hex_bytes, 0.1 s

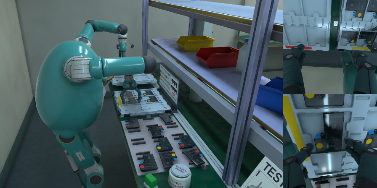R -55 680 1430, 10 99 -4, 97 -9 24, 87, tips 0 -53 146, 12 51 147, -12 51 146. L -126 498 1678, 0 100 1, 23 1 -97, 126, tips 0 75 145, 12 -74 147, -12 -74 147. Base. Camera 709, 1 40 91, 100 -1 0

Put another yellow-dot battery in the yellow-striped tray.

7FC8077A684B832801483800800800800800800800800800800800800800800800000800800800800800800800800800800800800
